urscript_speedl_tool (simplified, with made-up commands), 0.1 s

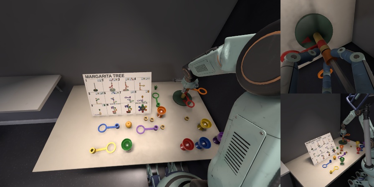R 333 521 466, 33 89 32, 62 -46 63, 29, tips 0 -27 147, 19 6 144, -19 9 147. Base. Camera 666, 0 79 62, 100 0 0

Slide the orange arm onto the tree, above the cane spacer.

speedl(in_tool([0.000, 0.000, 0.000, 0.00, 0.00, 0.00]), a=5)
rq_move(230)
set_thumb([0.000, 0.000, 0.000])
set_index([0.000, 0.000, 0.000])
set_middle([0.000, 0.000, 0.000])
set_base([0.000, 0.000, 0.00])
